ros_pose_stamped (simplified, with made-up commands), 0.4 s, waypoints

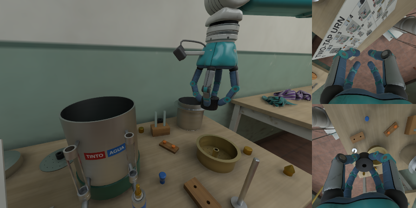R 328 -308 305, 0 0 -100, 35 -94 0, 33, tips 0 -22 123, 24 0 123, 0 24 123, -23 0 122. L 354 353 332, 0 -1 -100, -10 -100 1, 30, tips 0 22 123, 22 0 123, 0 -22 123, -22 0 123. Base. Camera 156 -47 398, 80 -48 -35, -51 -86 0
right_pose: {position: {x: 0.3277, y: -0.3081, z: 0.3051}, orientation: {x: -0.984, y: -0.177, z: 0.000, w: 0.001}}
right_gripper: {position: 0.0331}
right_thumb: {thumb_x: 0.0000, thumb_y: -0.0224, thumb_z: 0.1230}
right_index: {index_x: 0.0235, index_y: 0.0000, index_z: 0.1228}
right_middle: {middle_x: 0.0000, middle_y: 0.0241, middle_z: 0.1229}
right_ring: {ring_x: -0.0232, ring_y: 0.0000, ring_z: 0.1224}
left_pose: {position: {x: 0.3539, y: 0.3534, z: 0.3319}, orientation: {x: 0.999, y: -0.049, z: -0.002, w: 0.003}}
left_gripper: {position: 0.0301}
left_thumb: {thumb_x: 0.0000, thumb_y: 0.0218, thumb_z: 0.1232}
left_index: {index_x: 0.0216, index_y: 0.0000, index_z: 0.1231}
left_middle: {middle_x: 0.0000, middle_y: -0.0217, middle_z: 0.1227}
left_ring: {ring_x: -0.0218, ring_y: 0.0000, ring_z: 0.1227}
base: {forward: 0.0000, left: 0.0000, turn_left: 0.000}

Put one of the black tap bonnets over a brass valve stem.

right_pose: {position: {x: 0.3395, y: -0.2351, z: 0.3171}, orientation: {x: -0.844, y: -0.536, z: 0.001, w: 0.001}}
right_gripper: {position: 0.0182}
right_thumb: {thumb_x: 0.0000, thumb_y: -0.0085, thumb_z: 0.1170}
right_index: {index_x: 0.0037, index_y: 0.0000, index_z: 0.1139}
right_middle: {middle_x: 0.0010, middle_y: 0.0033, middle_z: 0.1139}
right_ring: {ring_x: -0.0053, ring_y: 0.0000, ring_z: 0.1145}
left_gripper: {position: 0.0304}
left_thumb: {thumb_x: 0.0000, thumb_y: 0.0222, thumb_z: 0.1227}
left_index: {index_x: 0.0217, index_y: 0.0000, index_z: 0.1231}
left_ring: {ring_x: -0.0217, ring_y: 0.0000, ring_z: 0.1228}
